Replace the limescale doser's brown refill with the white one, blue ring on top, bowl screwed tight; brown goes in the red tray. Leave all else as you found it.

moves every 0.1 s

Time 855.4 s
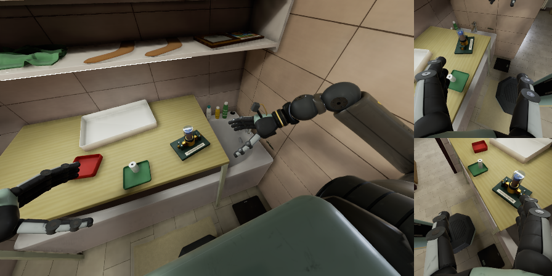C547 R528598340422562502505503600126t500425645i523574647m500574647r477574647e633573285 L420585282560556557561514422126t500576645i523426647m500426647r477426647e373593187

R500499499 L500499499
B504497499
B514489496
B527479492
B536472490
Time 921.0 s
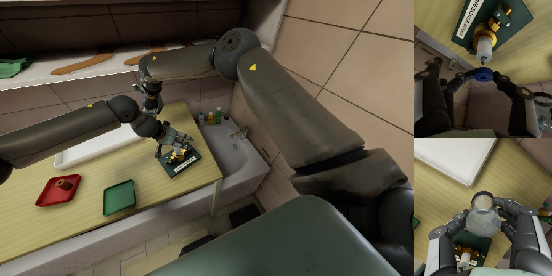C547 R429611394465589529542487590048t500468645i523526645m500533646r477524645e517524332 L461623359515586548405500530030t500525644i523421645m500478646r477421645e391555281

hold
L501504498499500500500
L501509497
L501511497
L501509498
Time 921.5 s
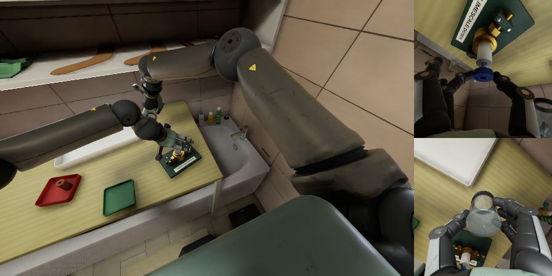C547 R429611394465589529542487590048t500468645i523526645m500533646r477524645e517524332 L461626358515587547405501530030t500525644i523421645m500478646r477421645e391557281

L501508499
L501508499
L501508498
L501507499
L500504499
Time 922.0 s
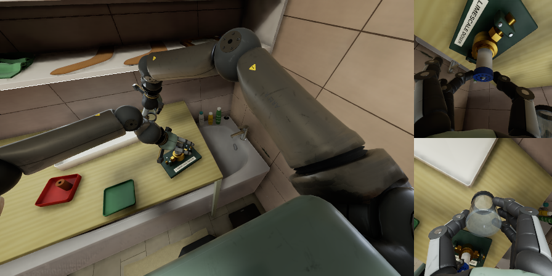C547 R429611394465589529542487590048t500468645i523526645m500533646r477524645e517524332 L461631358516587547405501530030t500525644i523421645m500478646r477421645e391560280

hold
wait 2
Lt500495499m500508498
Lt500500499m500501500
L501498499t500501500m500499500
hold
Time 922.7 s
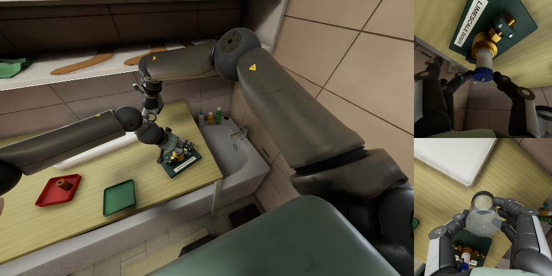C547 R429611394465589529542487590048t500468645i523526645m500533646r477524645e517524332 L461631358516587547405501530033t500526644i523421645m500476646r477421645e391560280

Lt500501500m500499500
Lt500501500
Lt500505500i500498499m500495500r500498499
Lt500509500i500488493m500491500r500488493
Lt500509500i500484491m500490500r500484491
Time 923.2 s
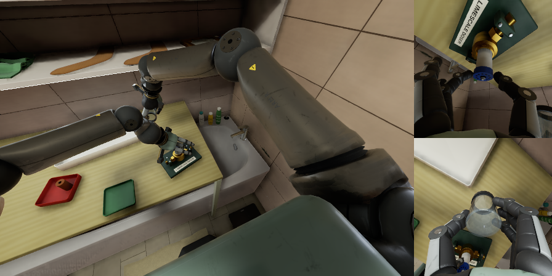C547 R429611394465589529542487590048t500468645i523526645m500533646r477524645e517524332 L461631358516587547405501530042t500531644i523418643m500471646r477418643e391560280

Li500484490r500484490
Li500488491r500488491
Li500492493r500492493
Li500494495r500494495
hold
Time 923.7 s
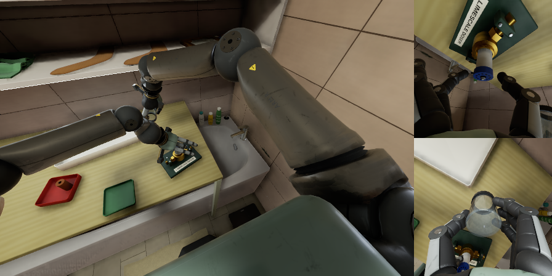C547 R429611394465589529542487590048t500468645i523526645m500533646r477524645e517524332 L461631358516587547405501530054t500537644i523400631m500465646r477400631e391560280

L500498499
hold
L501495499
L501491499
L501485499
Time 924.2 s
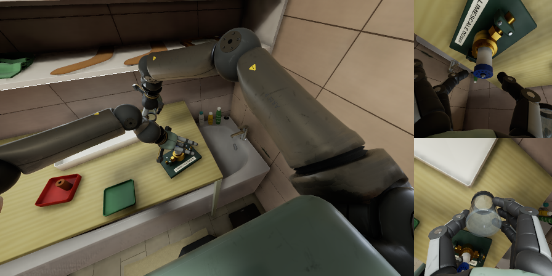C547 R429611394465589529542487590048t500468645i523526645m500533646r477524645e517524332 L461629358516587547405501530054t500537644i523398629m500465646r477398629e391559280

L501478499
L496476495
L486479487500501500500e486488489
R504499496499500499500 L475484479501502500500e474490478
R508499490498499498500 L465489471502502500500
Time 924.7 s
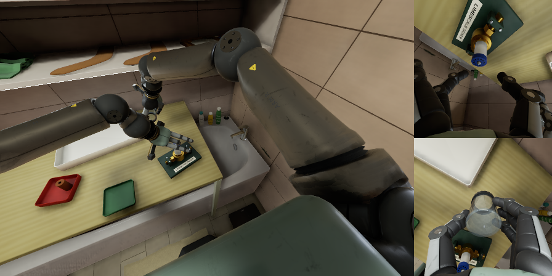C548 R429611393465589529542488590048t500468645i523526645m500533646r477524645e517524332 L455619354516586548405501531054t500537644i523398629m500465646r477398629e384553275

R515500483497498495500 L460492467503502499500
R523501475495497492500 L460493467502503499500
R530502468493496490500 L460494467502503500500
R535502465492495489500 L461493467502502500500
R536502464491495488500 L463493469502502499500
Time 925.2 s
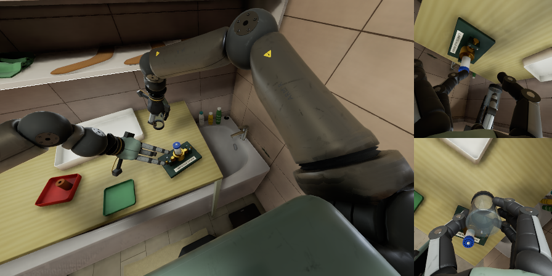C547 R443612380478596518535491593048t500468645i523526645m500533646r477524645e524517332 L433615336519584551406500535054t500537644i523398629m500465646r477398629e366553249

R536503464491495488500 L465494471502502499500e479498447
R535503465492495489500 L471495476502502500500
R533502467492495489500 L480496483501502500500
R528502473493496491500 L489497490
R520502482495497493500 L496499496500500500500
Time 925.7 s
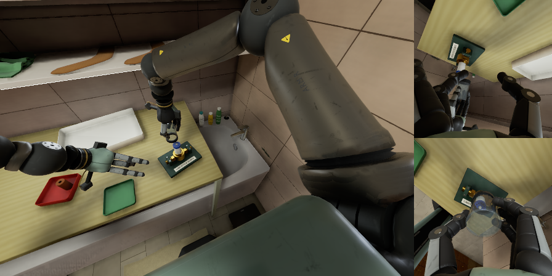C547 R460613362496600503526498597048t500468645i523526645m500533646r477524645e529510331 L419613325522582552408500538054t500537644i523398629m500465646r477398629e359553229

R512501490497498496500
R506500495
hold
hold
hold
R502504499
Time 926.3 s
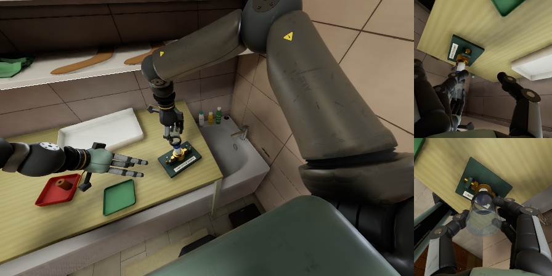C547 R463613359500600500524500597048t500468645i523526645m500533646r477524645e529510331 L419613325522582553408500538054t500537644i523398629m500465646r477398629e359553228

R503510498500500499500
R503515498
R502517499
R502519500
R501519500
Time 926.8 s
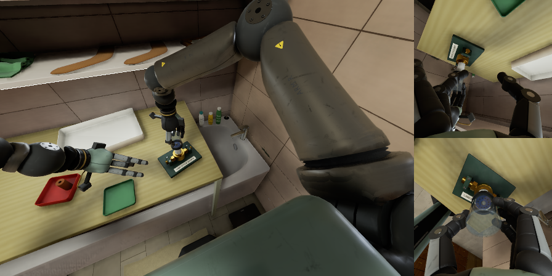C547 R464622359501600500524500597048t500468645i523526645m500533646r477524645e527514333 L419613325522582553408500538054t500537644i523398629m500465646r477398629e359553228

R501520499
R502520499
R502517499
R501513499
R501507499
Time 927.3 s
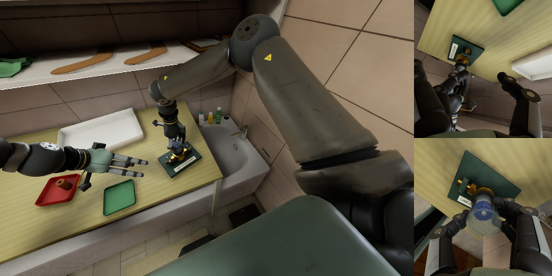C547 R464632359501600500524500597048t500468645i523526645m500533646r477524645e525520334 L419613325522582553408500538054t500537644i523398629m500465646r477398629e359553228

hold
hold
R502502499500500501500
R502504499500504501500
R502503499500524501500
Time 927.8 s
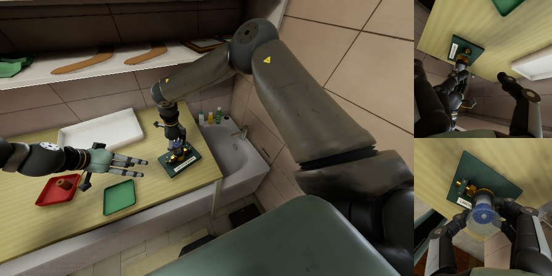C547 R464634359500600500530500595048t500468645i523526646m500533646r477524645e526521335 L419613325522582553408500538054t500537644i523398629m500465646r477398629e359553228

R501501499500544501500
R501500498499553500500
R501500499499555500500
R500500499499556500500
R500500499499556500500
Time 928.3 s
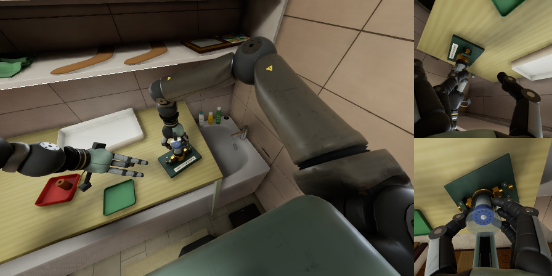C547 R463634359500600500597500526048t500468645i523526645m500533646r477524645e529529339 L419613325522582553408500538054t500537644i523398629m500465646r477398629e359553228

R500500499499556500500
R500500500499556500500
R500500500500556500500
R500500500500556500500e500510502
R500500501499555501500e497503500
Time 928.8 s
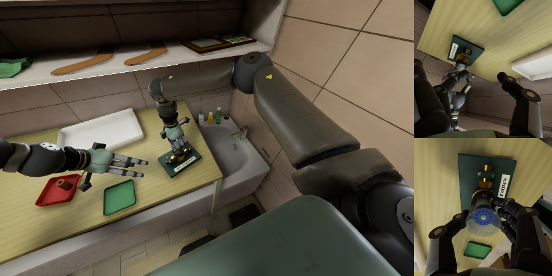C547 R462635359500600500571500429048t500468645i523526645m500533646r477524645e530537341 L419613325522582553408500538054t500537644i523398629m500465646r477398629e359553228

R501500501499555501500e496499499
R501500501499556500500e496501499
R501500501499556500500e496501499
R501500501499556500500
R502500502500555500500i500495499r500496499e498503500
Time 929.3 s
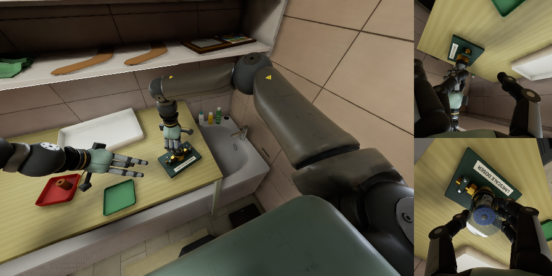C547 R463635360500600500474500403048t500468645i523526645m500533646r477524645e530538341 L419613325522582553408500538054t500537644i523398629m500465646r477398629e359553228

R502500502500555501500e499500500
R502500501499556501500t500511498i500496499m500489498r500497499e500500500
R503500501499556501500t500503500i500498500m500496500r500499500e499501500
R503500501499553500500t500499500i500500499m500501500r500501500e499502500
R502500501499539500500i500501500
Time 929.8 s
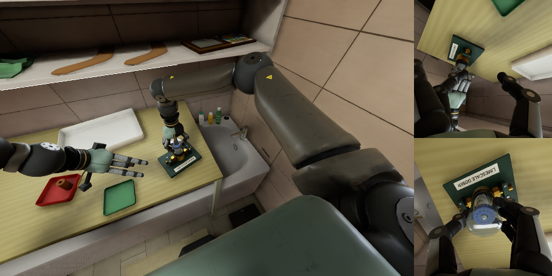C547 R463635360500600500405500469051t500467645i523527645m500535646r477525645e531537341 L419613325522582553408500538054t500537644i523398629m500465646r477398629e359553228

R502500501500523500500t500499500r500501500
R502500501500504501500t500499500i500501500m500501500r500501500e500506501
R502499501500488501500t500497500i500503500m500503500r500503500e499502500
R501499501501468500500t500493500i500510501m500507500r500510501
R501499499501452500500t500492500i500513501m500507500r500513501
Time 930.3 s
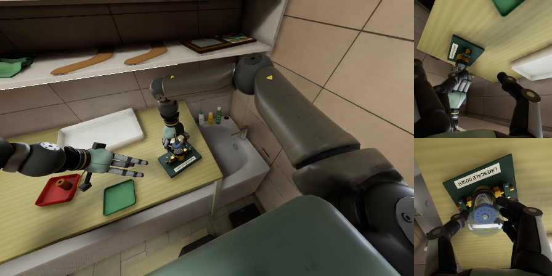C547 R463635360500600500413500450059t500463645i523534646m500539646r477530646e531538341 L419613325522582553408500538054t500537644i523398629m500465646r477398629e359553228

R501499498501446500500t500495500i500511501
R502499498501444500500i500504500m500502500
R502499499501444500500m500499500r500503500e493485495
R501499499501444500500
R501499499501445500500i500499500m500497500
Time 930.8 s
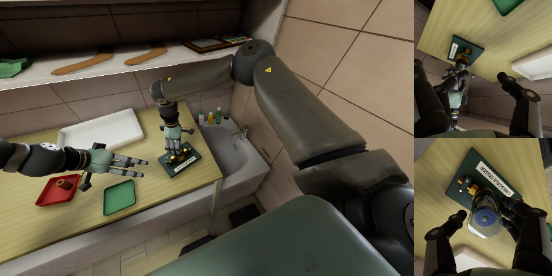C547 R463635360500600500499500400065t500459645i523540646m500542646r477539646e529530339 L419613325522582553408500538054t500537644i523398629m500465646r477398629e359553228

R501499499500445500500
R501499499500444500500
R501499499501444500500e496494497
R502499499501444501500e498498499
R502500499501445500500e499502500
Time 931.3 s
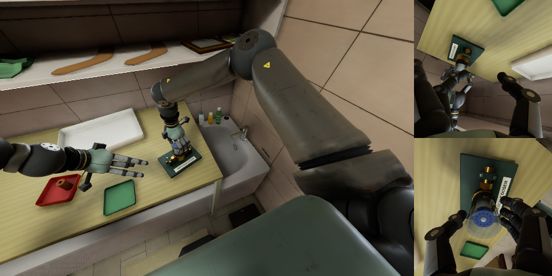C547 R463635360500600500581500441063t500459645i523540646m500540646r477539646e527526337 L419613325522582553408500538054t500537644i523398629m500465646r477398629e359553228

R502500499501445500500e499505501
R501499499500445500500e498502500
R501499499501445500500e497500499
R501499499501445500500e499502500
R502499498501444500500e498501500
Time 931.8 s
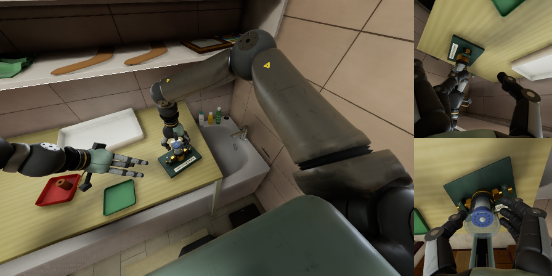C547 R463635360500600500592500540063t500459645i523540646m500540646r477539646e527526337 L419613325522582553408500538054t500537644i523398629m500465646r477398629e359553228

R502499499501444500500t500502499i500498500m500498500r500498500e498499499
R501499499501445500500t500505499i500495500m500495500r500495500
R501500498500449500500t500508500i500492500m500492500r500492500
R501499499500468500500t500511500i500489500m500490500r500489500
R502499499500488500500t500501500i500499500m500500501r500500501
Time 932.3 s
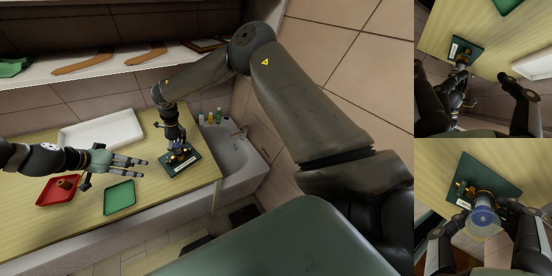C547 R463635360500600500524500597050t500466645i523531647m500533646r477530646e525522335 L419613325522582553408500538054t500537644i523398629m500465646r477398629e359553228

R502499500t500504499i500499500m500499500r500499500
Rt500510498i500498499m500495499r500498499
Rt500516496i500494498m500491498r500493498
Ri500494499m500492499
R502499501500513500500t500517496i500494499m500489498r500494499
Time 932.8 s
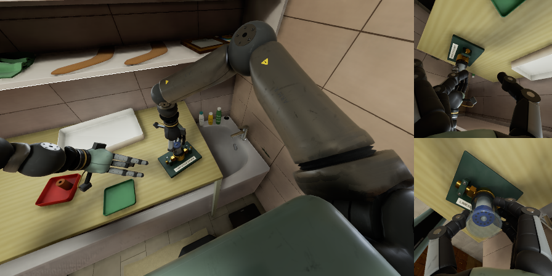C547 R463635359500600500526500597048t500468644i523527645m500534646r477526645e525522335 L419613325522582553408500538054t500537644i523398629m500465646r477398629e359553228

R502499501500535500500i500495500m500488498
R502499501500551501500m500487498r500496500 L502499500
R502499501499556501500
R502499501499557500500
R502499501499556500500
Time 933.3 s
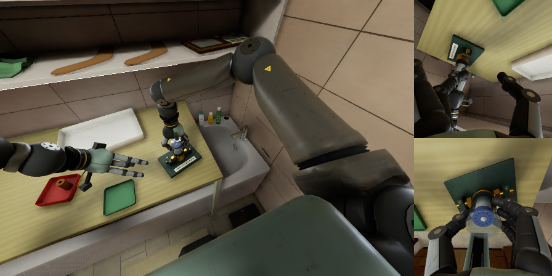C547 R463635359500600500593500537048t500468644i523525646m500533647r477525646e528529339 L419613325522582553408500538054t500537644i523398629m500465646r477398629e359553228

R503499501499557500500
R503499500499558500500
R503499500500556500500
R503499500500556500500
R503499500499557500500e500506501
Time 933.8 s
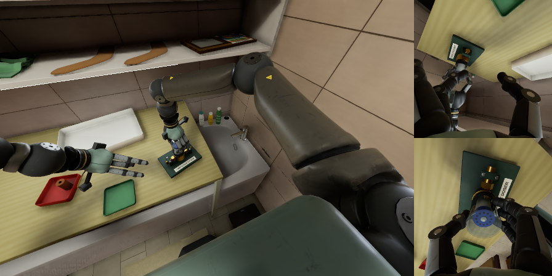C547 R463635360500600500578500438048t500468645i523525646m500533647r477525646e531537341 L419613325522582553408500538054t500537644i523398629m500465646r477398629e359553228

R503499500499557501500e498502500
R503499499500557500500e500500500
R503499499499557500500e499502500
R502499499499556500500e499502500
R502499499500556500500e500501500
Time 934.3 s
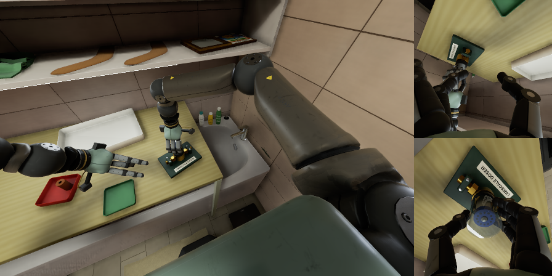C547 R463635360500600500485500401048t500469644i523525646m500534647r477525646e531538341 L419613325522582553408500538054t500537644i523398629m500465646r477398629e359553228

R502499499500556500500e499502500
R501499499499556501500e497499499
R501500499499556501500e497499499
R501499499499556500500e497500499
R500499499499555500500t500508498i500498499m500493499r500498499
